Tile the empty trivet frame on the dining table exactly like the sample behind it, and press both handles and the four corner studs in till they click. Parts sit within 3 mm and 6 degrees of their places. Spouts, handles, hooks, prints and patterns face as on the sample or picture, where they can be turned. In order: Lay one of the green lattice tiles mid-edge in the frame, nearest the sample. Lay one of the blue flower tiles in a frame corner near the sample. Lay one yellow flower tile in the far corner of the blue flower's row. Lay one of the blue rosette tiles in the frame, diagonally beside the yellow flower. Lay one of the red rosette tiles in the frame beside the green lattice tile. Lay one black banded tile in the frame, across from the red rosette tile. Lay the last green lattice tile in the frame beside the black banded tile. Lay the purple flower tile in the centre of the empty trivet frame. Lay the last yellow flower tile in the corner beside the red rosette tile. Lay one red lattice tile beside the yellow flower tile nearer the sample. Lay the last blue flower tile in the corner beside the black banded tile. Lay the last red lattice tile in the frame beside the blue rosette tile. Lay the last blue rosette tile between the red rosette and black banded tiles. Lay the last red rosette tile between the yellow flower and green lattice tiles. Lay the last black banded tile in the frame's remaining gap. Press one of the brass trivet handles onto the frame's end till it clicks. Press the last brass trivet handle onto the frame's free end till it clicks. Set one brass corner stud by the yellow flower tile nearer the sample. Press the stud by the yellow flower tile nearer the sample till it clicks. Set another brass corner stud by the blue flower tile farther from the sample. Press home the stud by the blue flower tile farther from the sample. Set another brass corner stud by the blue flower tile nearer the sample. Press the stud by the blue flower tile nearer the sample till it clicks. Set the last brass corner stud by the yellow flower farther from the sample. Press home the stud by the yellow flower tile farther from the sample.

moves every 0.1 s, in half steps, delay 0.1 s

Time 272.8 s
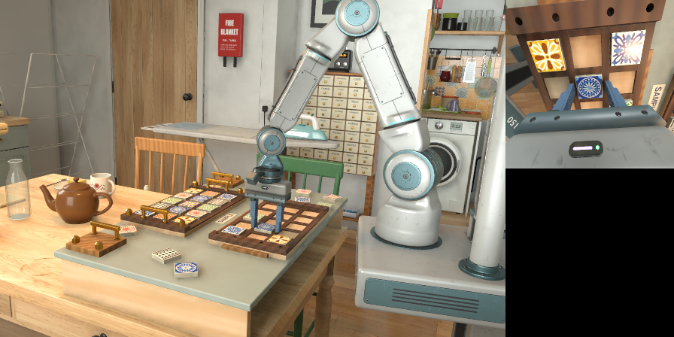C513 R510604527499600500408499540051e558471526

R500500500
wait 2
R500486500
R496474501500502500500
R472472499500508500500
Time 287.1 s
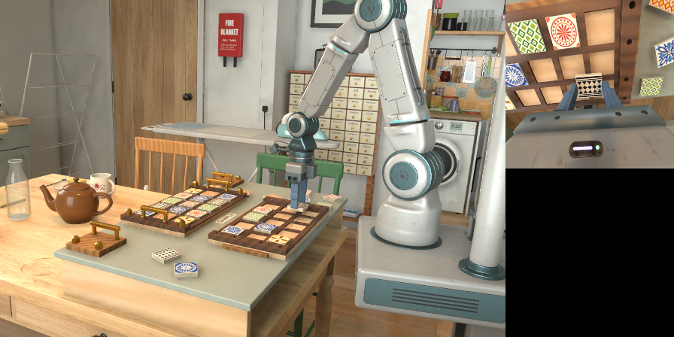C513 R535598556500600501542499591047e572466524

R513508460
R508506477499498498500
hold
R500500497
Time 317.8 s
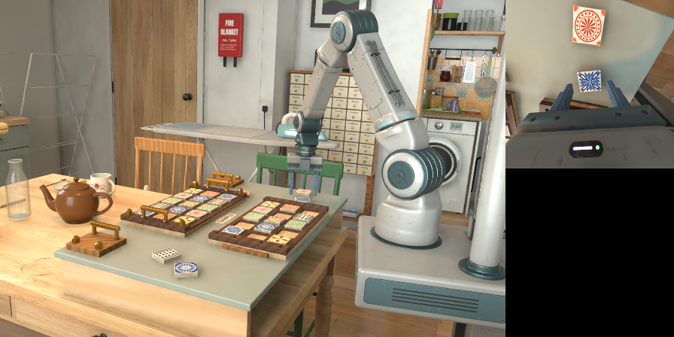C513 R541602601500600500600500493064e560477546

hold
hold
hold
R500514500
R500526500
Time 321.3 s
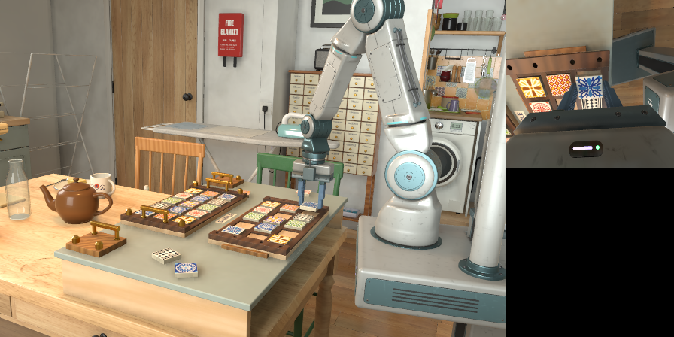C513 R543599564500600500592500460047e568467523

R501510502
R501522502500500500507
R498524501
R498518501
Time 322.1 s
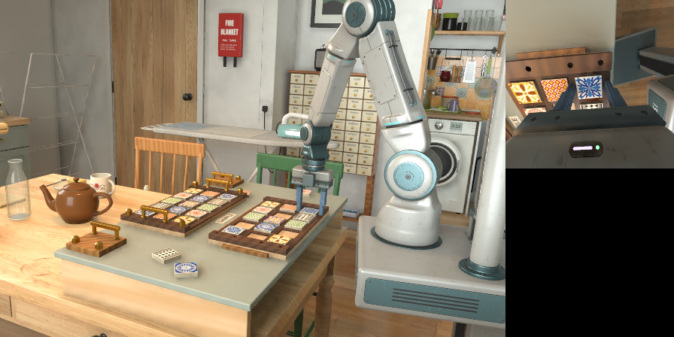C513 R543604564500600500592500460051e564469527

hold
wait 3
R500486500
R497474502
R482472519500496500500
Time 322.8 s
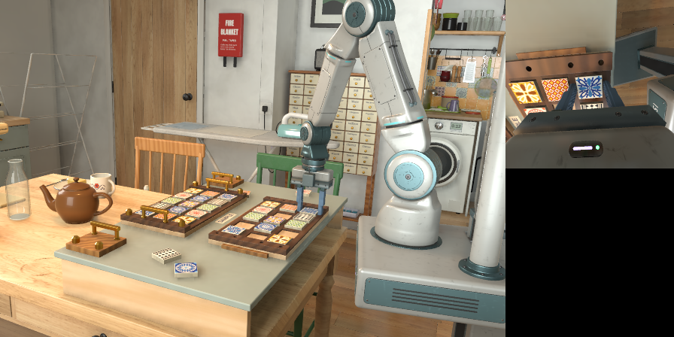C513 R543603564500600500592500460051e566468525

R461478539500492500500
R441484559499488498500
R430486570500488500513
R425490576500488500500e457528539
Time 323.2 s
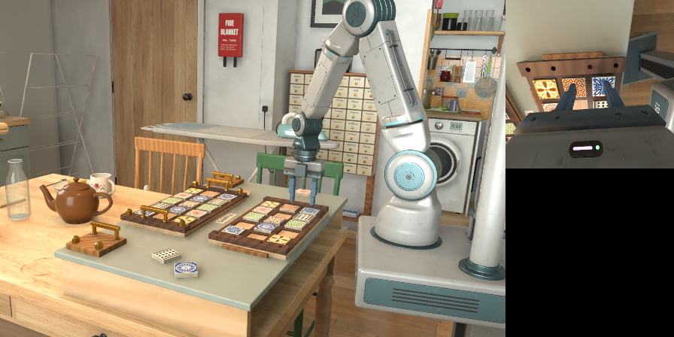C513 R534598573500600500594500466054e561471528

R423494577500488500500e458532544
R423496577500488500500
R425494576501490502500
R425494576501490502500
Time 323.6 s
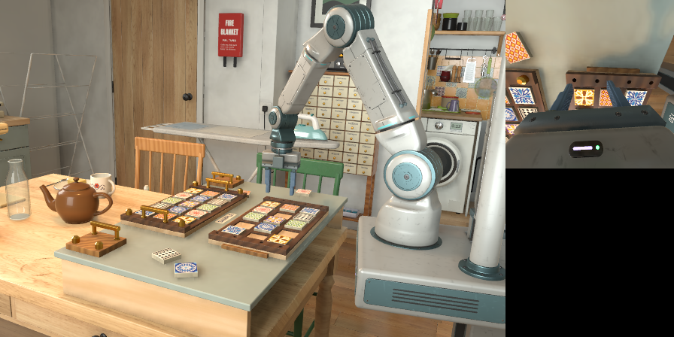C513 R517597590501600500597499474064e551478537

R425496576501488502500
R423508575500488500500
R428518571500488500500
R440524560501488502500
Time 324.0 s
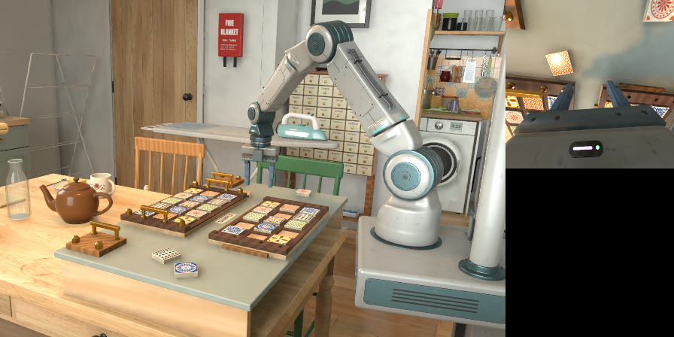C513 R501597605501600500598499482064e541490548

R455524546501490502500
R472518529501494502500
R483510518501496502500
R493504508
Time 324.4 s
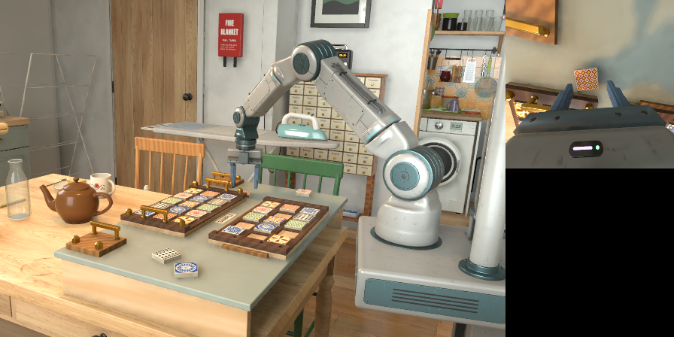C513 R493602614500600500599500488064e537497553

hold
hold
hold
hold
R500514500
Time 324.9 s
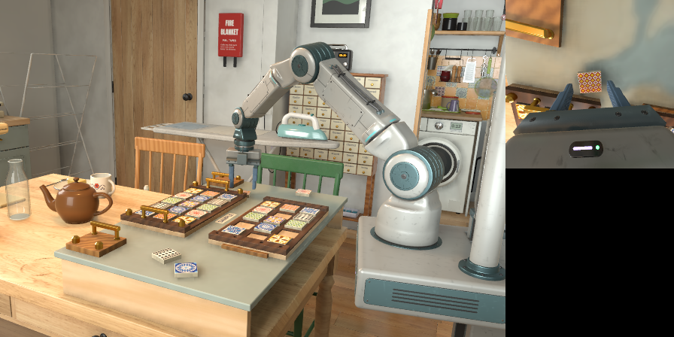C513 R492602614500600500599500489064e537498553

R503526500
R503528500
R500518500500498500500
R499510498
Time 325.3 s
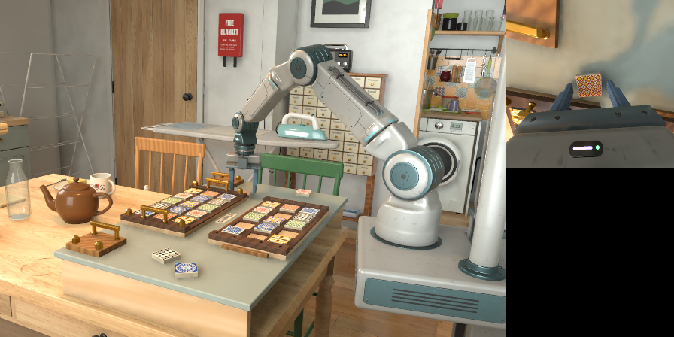C513 R493606615500600500599500489064e536500555

hold
hold
R500500500500500500474
hold
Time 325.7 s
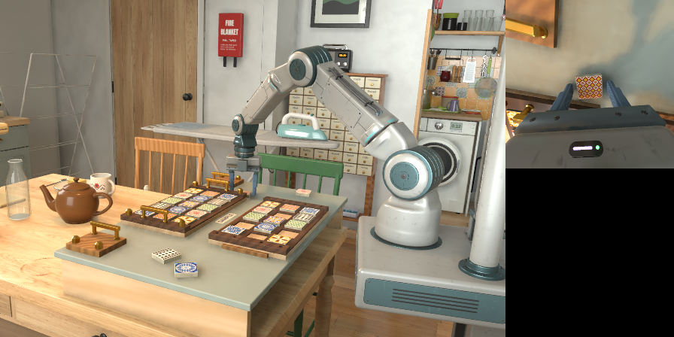C513 R492607614500600500599500490062e536500555

hold
hold
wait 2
R500474500
R500446497
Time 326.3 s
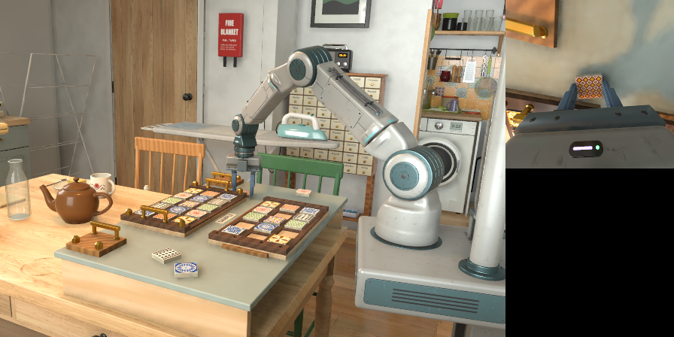C513 R492606614500600500599500490047e536499554

R502426486500504500500
R505428466500506500500
R508460437500508500500
R510496410500508500500
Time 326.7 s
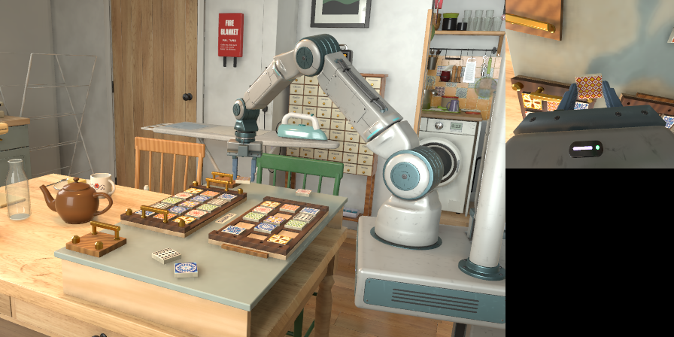C513 R493593607499600500599501486047e540490547

R511510397499508498500
R511506394499508498500
R513504393500508500500
R513504393500508500500
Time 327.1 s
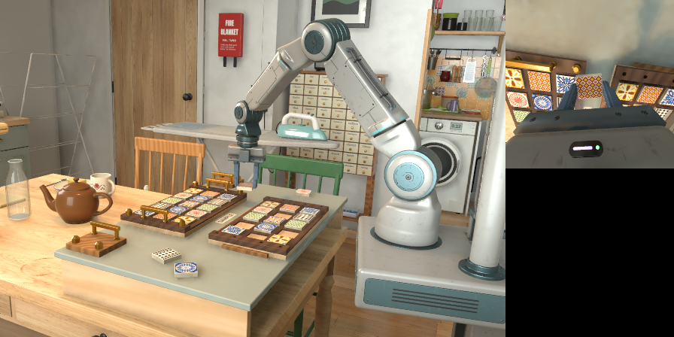C513 R496595585499600501598501480047e543482534

R511502394499508498500
R511502394499508498500
R511502394500508500500
R512502396500508500500
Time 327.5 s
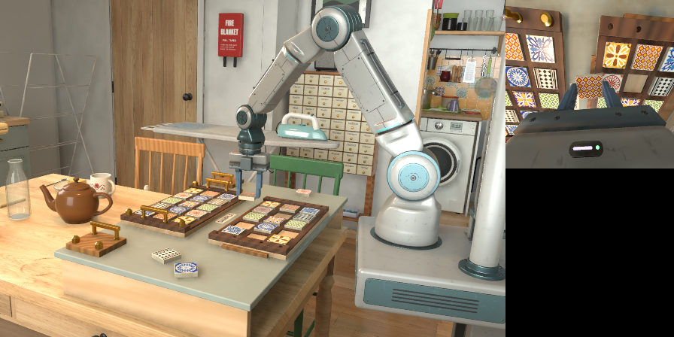C513 R498595563500600501597500474047e547476522

R512502396498508501500
R512504396497508500500
R511504394499508498500
R511506394500508500500
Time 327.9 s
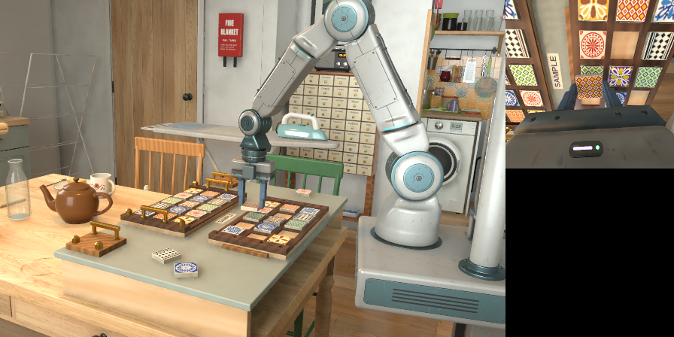C513 R501596541500600500595500468047e552472512

R511508394500508500500
R512508399500508500500
R511510414500508500500
R508510434498508501500
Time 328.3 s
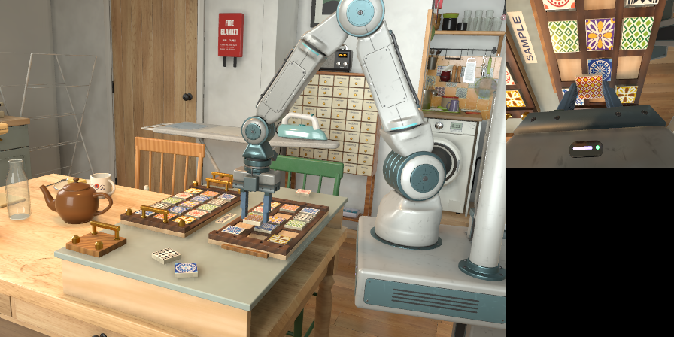C513 R503598520500600501593501463047e556470504

R503508458497506500500
R502506476
R502504489
hold
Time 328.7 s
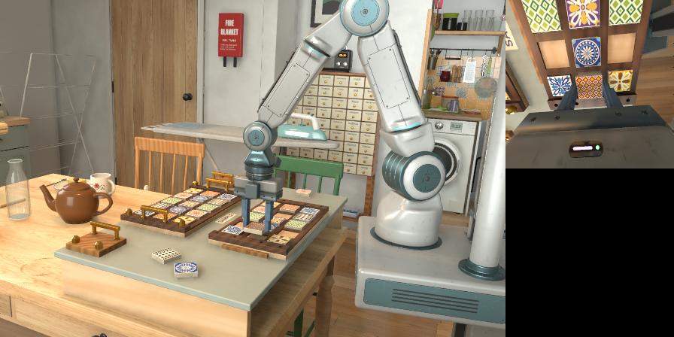C513 R504599513500600500592500460047e555470501

hold
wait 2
R498510501
R498522501502500499507
R498524501
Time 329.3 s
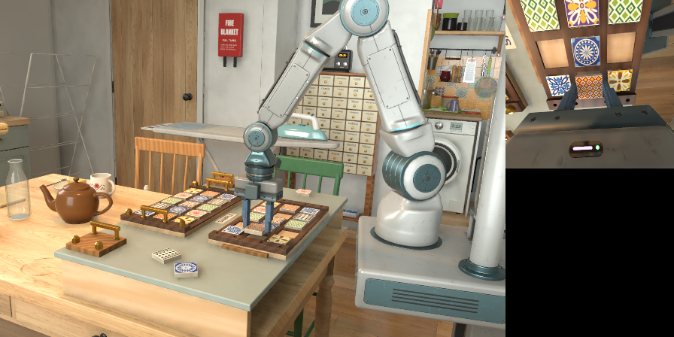C513 R504601513500600500592500460047e553471501

R499518498
R502510499
R500506500500500500510
R498502501501500502504
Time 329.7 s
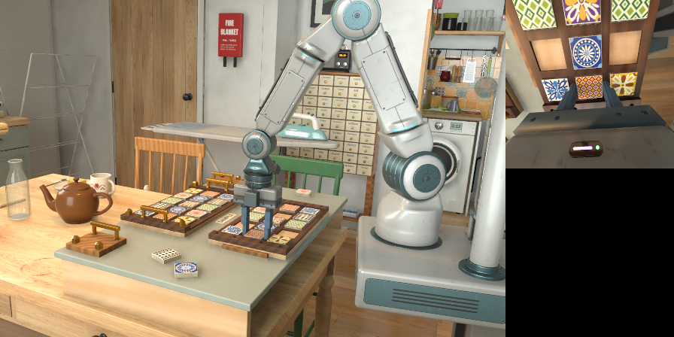C513 R504604513500600500592500460057e551472501

hold
R500500500500500500500
hold
hold
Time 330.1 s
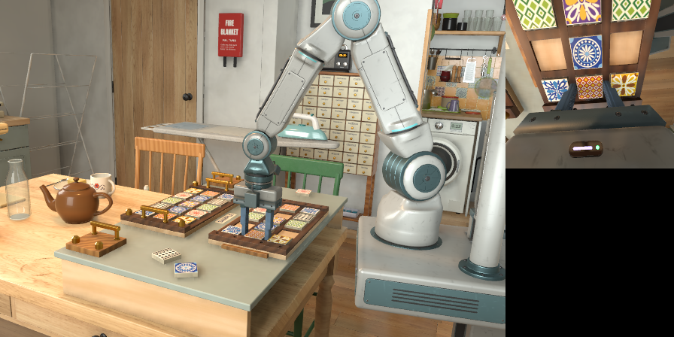C513 R504604513500600500592500460051e551472501

R500486500
R498474497
R483472480500490500500
R467478462500480500500
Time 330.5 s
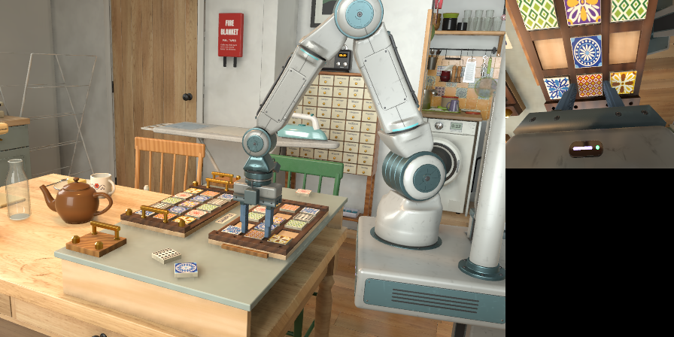C513 R503601513500600500592500461051e554471500

R449484441500476500500
R439488428500474500513
R435492423500472500500
R434496422500472500500
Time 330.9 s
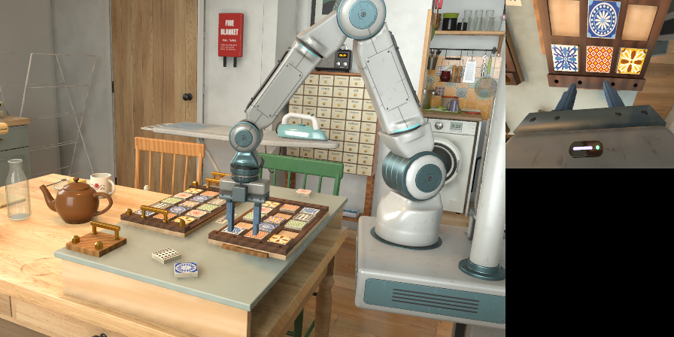C513 R492598500500600501598500478064e550473495

R434500422500472500500
R434504422498472501500
R433508423498472501500
R435512426500472500500
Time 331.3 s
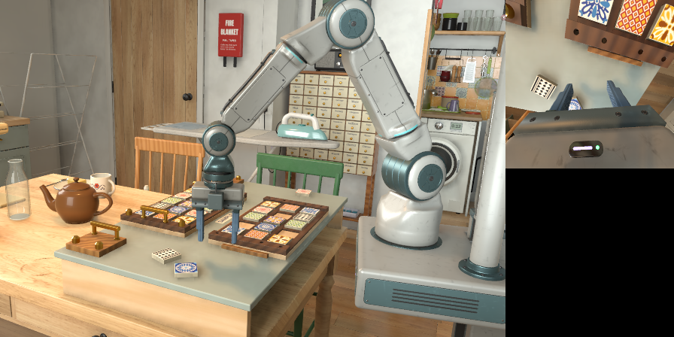C513 R478598483500600500600500499064e541480488

R446516438500474500500
R459516451498478501500
R475510469498484501500
R487508482500490500500
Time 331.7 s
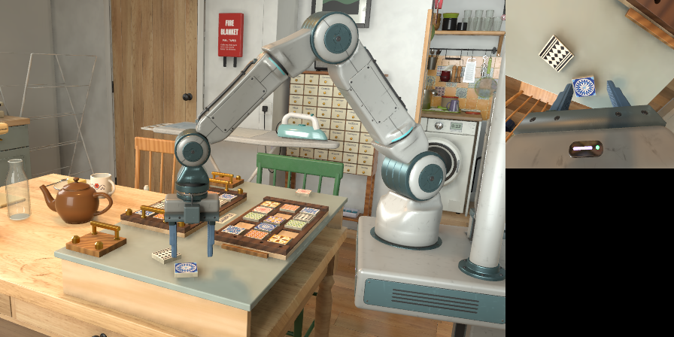C513 R468601471500600500599500516064e534486484

R495504494
R497502500
R498500501
hold
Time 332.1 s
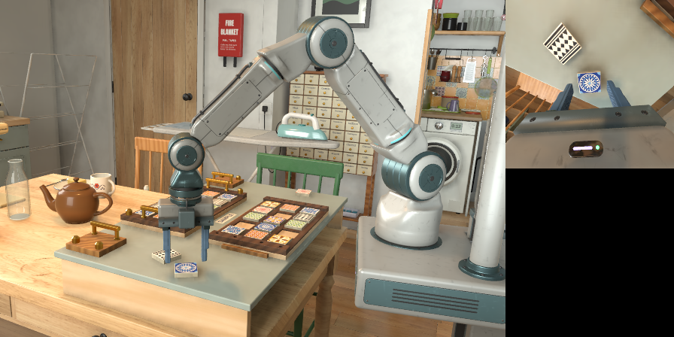C513 R466602469500600500598500519064e533487483

hold
hold
R502514499
R502526499498502501500
R502528499
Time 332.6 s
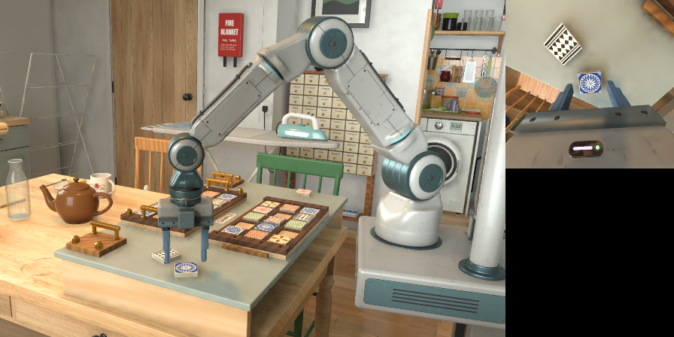C513 R467604469500600500598500519064e532488483

R501520502
hold
hold
hold
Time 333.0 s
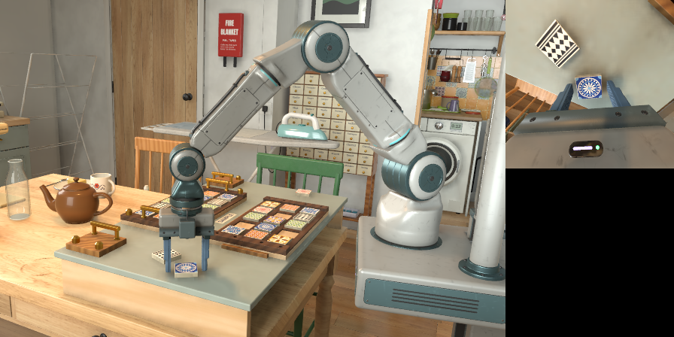C513 R467607469499600500598501518064e531489483

R500500500500500500474
hold
hold
hold
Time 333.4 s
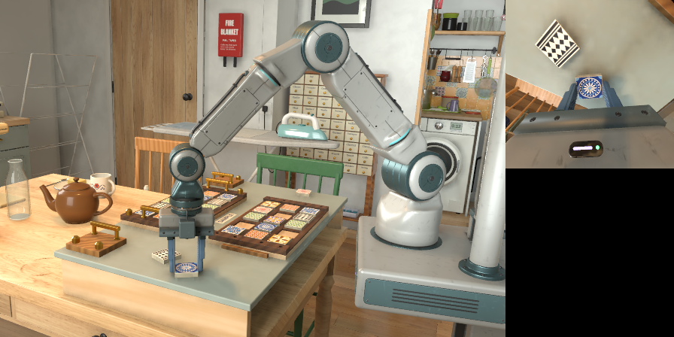C513 R467607469499600500598501518047e531489483

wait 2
R500486500
R502474503500498500500
R514470522500490500500
R529476546500482500500
R543480568500476500500
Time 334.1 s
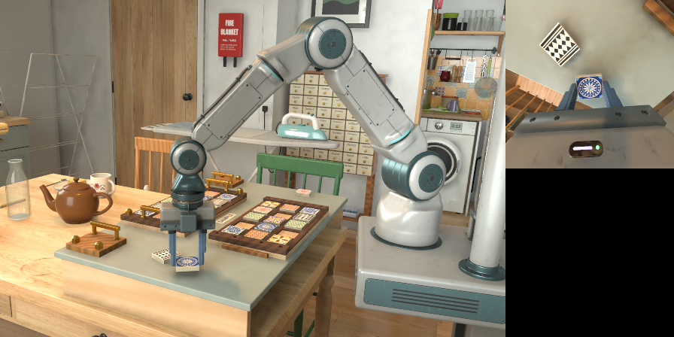C513 R469603472499600500597501523047e535485486

R553482581500474500500
R557484587502474499500
R556486588502474499500
R556490588500474497500
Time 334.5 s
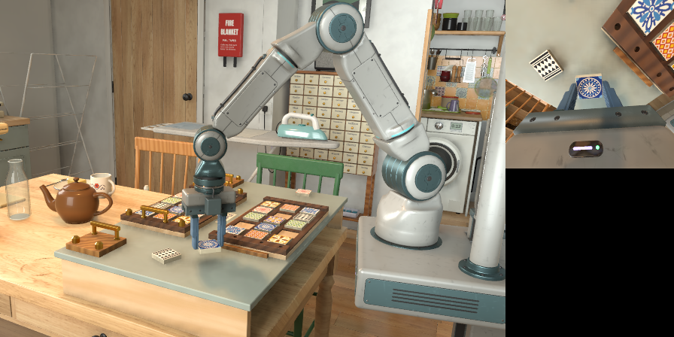C513 R479599489499600500591501541047e543477497

R557492587499474498500
R557492587500474500500
R556492588500474500500
R556496588502474499500
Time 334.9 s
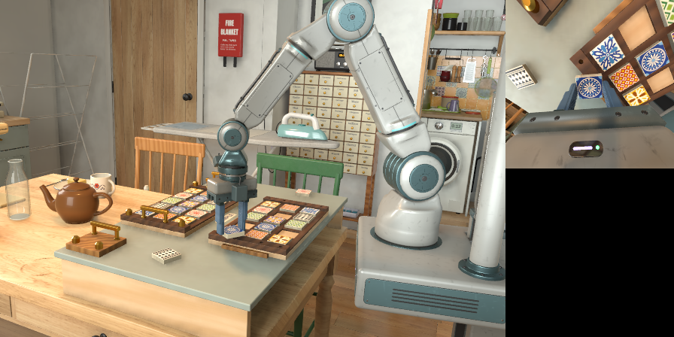C513 R491597508499600500582501558047e551472506

R556498588502474499500
R557498587500474500500
R557498587500474500500
R557500587500472500500
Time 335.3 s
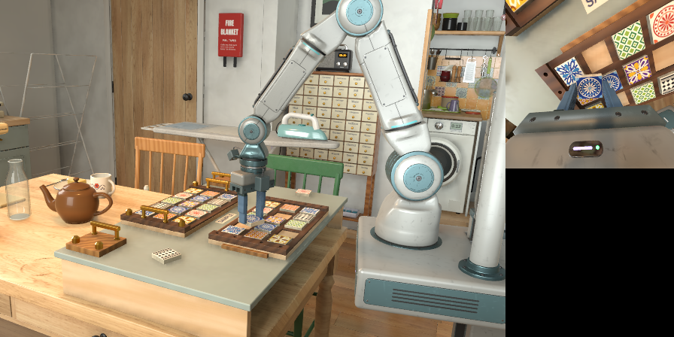C513 R503597526499600500569501572047e558469514

R557502587502472499500
R557504587502474499500
R553506585500474500500
R545508571500474500500
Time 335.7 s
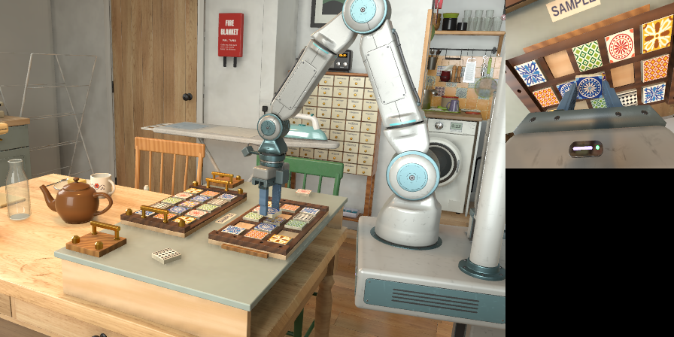C513 R515597545500600500554500584047e563468522

R536508555502478499500
R523508535502484499500
R513506520500490500500
R504504509
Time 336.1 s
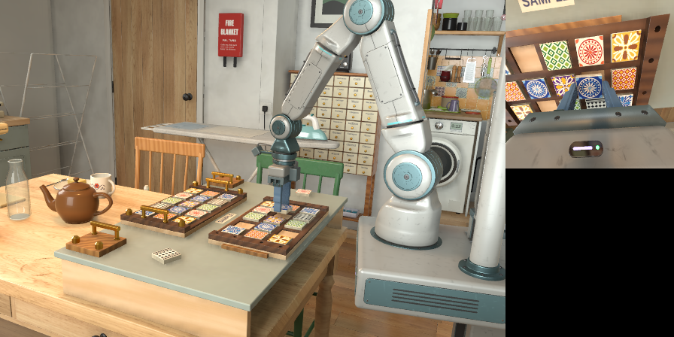C513 R522599555500600500541500591047e564469526

hold
R500500500
hold
hold
R500508500
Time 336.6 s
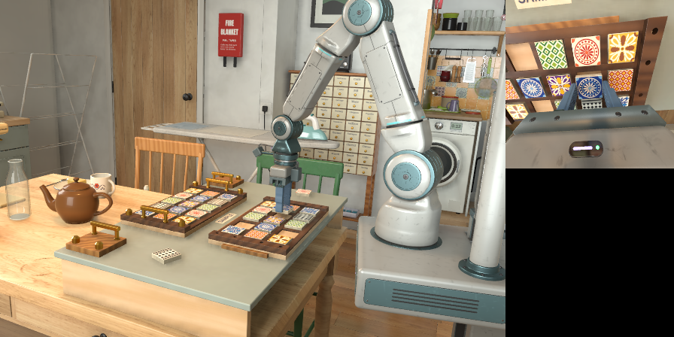C513 R522600556500600500540500592047e564469526

R500518500499500498507
R500522500e484510519
R499518498
R500510500
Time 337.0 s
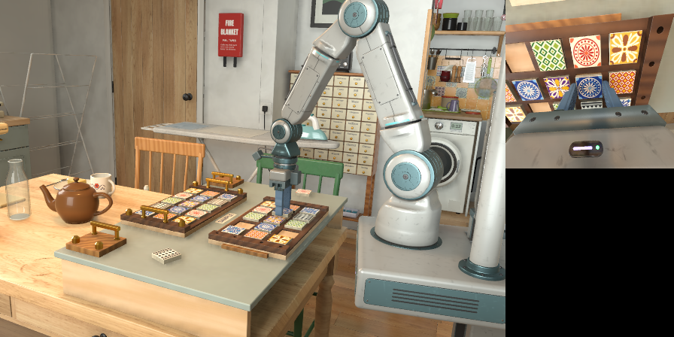C513 R522603556500600500540500592047e561471529

R500504500500500500510
R500502500500500500504
hold
hold
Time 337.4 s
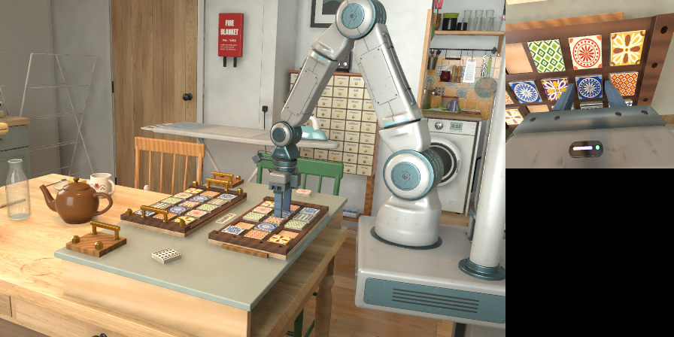C513 R522604556500600500540500592051e561471530

hold
hold
R500486500
R501472504
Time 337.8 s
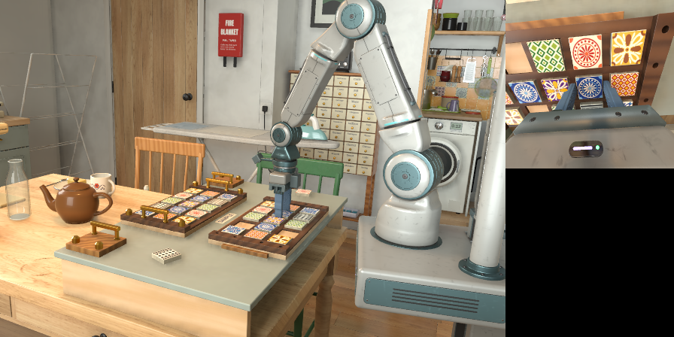C513 R522603556500600500540500592051e561471529

R509470526
R517478552500498500500
R524484579500496500500
R532486596500494500513
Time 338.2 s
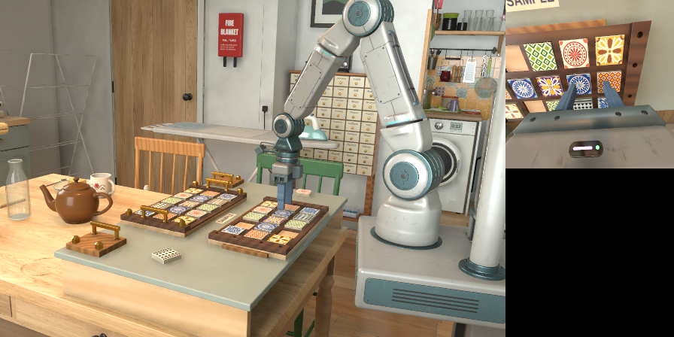C513 R525598566500600500539500592051e566470531

R535490604500494500500
R533494605500494500500
R532498603
R534500602503496500500
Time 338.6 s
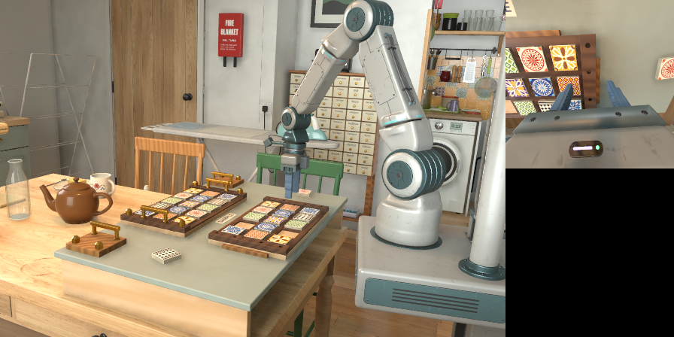C513 R532597588500600499535501594064e567472541

R534504602503494500500
R534508602
R532512603500496500500
R532514601500494500500
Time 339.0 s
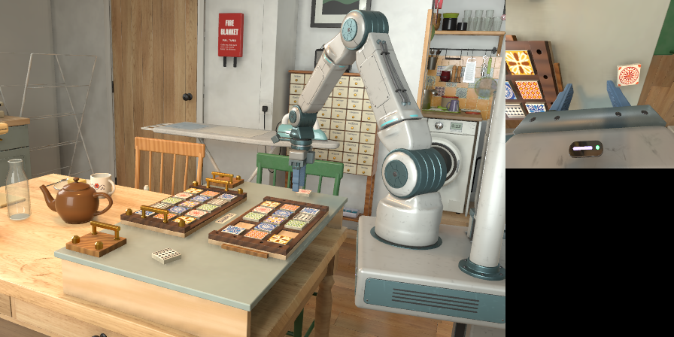C513 R539598610500600500532500595064e568478553

R528514584
R521514564503496500500
R513512540
R507510522
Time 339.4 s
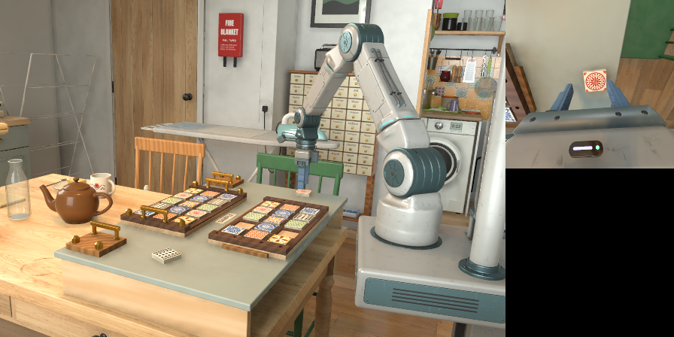C513 R544601624500600501529499596064e569484562

R502504509500500500500
hold
hold
R502500499
hold
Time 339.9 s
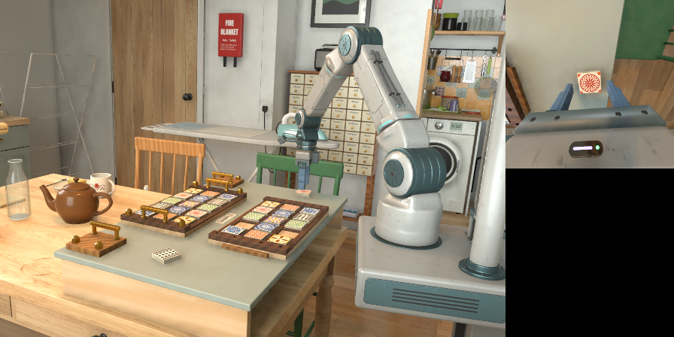C513 R544602625500600501529500596064e569485563

hold
hold
R500514500500498500500
R500528500
R500530500
